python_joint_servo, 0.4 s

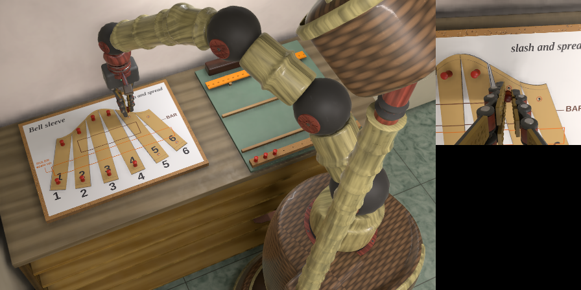R joints -14 36 25 66 0 53 31, 717 172 67, 0 0 -100, -29 -96 0, 8. Torso joints 31. Base. Camera -182 636 1291, 42 -39 -82, -66 -75 3
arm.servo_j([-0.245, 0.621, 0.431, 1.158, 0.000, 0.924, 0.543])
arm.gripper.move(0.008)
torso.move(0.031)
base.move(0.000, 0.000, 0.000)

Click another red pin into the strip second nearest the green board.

arm.servo_j([-0.244, 0.635, 0.440, 1.156, 0.001, 0.900, 0.542])
arm.gripper.move(0.000)
